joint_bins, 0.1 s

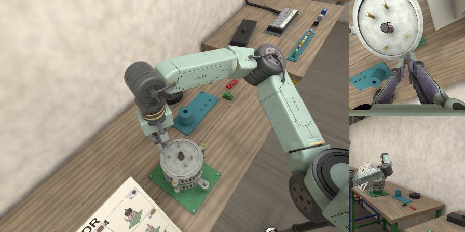R joints 28 110 -68 104 -65 105 -82, 605 215 181, 0 1 -100, 25 97 1, 8. Torso joints 617. Base. Camera 311 326 700, 53 -31 -79, -61 -79 -10

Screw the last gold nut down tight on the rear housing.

131 134 124 128 133 122 169 1 128 128 128 128
